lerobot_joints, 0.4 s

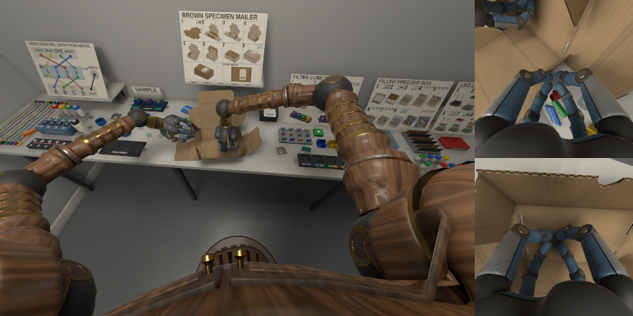R joints 22 86 -113 88 86 -67 23, 695 -33 17, 0 0 -100, 71 71 0, 17, tips 0 -18 175, 19 -1 175, 0 19 175, -19 0 176. L joints 55 72 -99 89 102 -45 0, 784 171 80, 27 -65 -71, -84 19 -50, 15, tips 0 17 179, 15 -1 178, 0 -17 179, -18 0 179. Torso joints 380. Base. Head -8 56. Camera 106 -7 763, 56 -8 -83, -14 -99 0
{"right_j1.pos": 21.8, "right_j2.pos": 86.3, "right_j3.pos": -112.5, "right_j4.pos": 88.1, "right_j5.pos": 86.3, "right_j6.pos": -67.4, "right_j7.pos": 23.0, "right_grip.pos": 9, "right_thumb_x.pos": 0.0, "right_thumb_y.pos": -17.6, "right_thumb_z.pos": 175.1, "right_index_x.pos": 18.7, "right_index_y.pos": -0.6, "right_index_z.pos": 175.4, "right_middle_x.pos": -0.5, "right_middle_y.pos": 19.0, "right_middle_z.pos": 175.4, "right_ring_x.pos": -19.0, "right_ring_y.pos": -0.4, "right_ring_z.pos": 175.5, "left_j1.pos": 55.1, "left_j2.pos": 71.6, "left_j3.pos": -99.1, "left_j4.pos": 89.1, "left_j5.pos": 101.7, "left_j6.pos": -44.5, "left_j7.pos": -0.5, "left_grip.pos": 8, "left_thumb_x.pos": 0.0, "left_thumb_y.pos": 17.3, "left_thumb_z.pos": 178.9, "left_index_x.pos": 14.8, "left_index_y.pos": -0.9, "left_index_z.pos": 177.6, "left_middle_x.pos": 0.3, "left_middle_y.pos": -17.1, "left_middle_z.pos": 179.1, "left_ring_x.pos": -17.6, "left_ring_y.pos": 0.1, "left_ring_z.pos": 178.7, "t1.pos": 380.0, "forward.pos": 0.0, "left.pos": 0.0, "turn_left.pos": 0.0, "pan.pos": -7.9, "tilt.pos": 55.5}

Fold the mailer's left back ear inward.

{"right_j1.pos": 21.7, "right_j2.pos": 85.8, "right_j3.pos": -112.9, "right_j4.pos": 87.8, "right_j5.pos": 86.1, "right_j6.pos": -67.1, "right_j7.pos": 23.0, "right_grip.pos": 15, "right_thumb_x.pos": 0.0, "right_thumb_y.pos": -23.6, "right_thumb_z.pos": 178.6, "right_index_x.pos": 24.3, "right_index_y.pos": -0.5, "right_index_z.pos": 178.2, "right_middle_x.pos": -0.4, "right_middle_y.pos": 23.9, "right_middle_z.pos": 177.8, "right_ring_x.pos": -24.7, "right_ring_y.pos": -0.3, "right_ring_z.pos": 178.4, "left_j1.pos": 50.4, "left_j2.pos": 77.0, "left_j3.pos": -103.8, "left_j4.pos": 94.8, "left_j5.pos": 92.0, "left_j6.pos": -39.9, "left_j7.pos": 19.6, "left_grip.pos": 8, "left_thumb_x.pos": 0.0, "left_thumb_y.pos": 17.3, "left_thumb_z.pos": 178.9, "left_index_x.pos": 22.0, "left_index_y.pos": 3.0, "left_index_z.pos": 181.3, "left_middle_x.pos": -0.1, "left_middle_y.pos": -17.5, "left_middle_z.pos": 178.5, "left_ring_x.pos": -17.2, "left_ring_y.pos": 0.0, "left_ring_z.pos": 179.0, "t1.pos": 379.2, "forward.pos": -0.1, "left.pos": 0.0, "turn_left.pos": 0.0, "pan.pos": -7.9, "tilt.pos": 55.5}
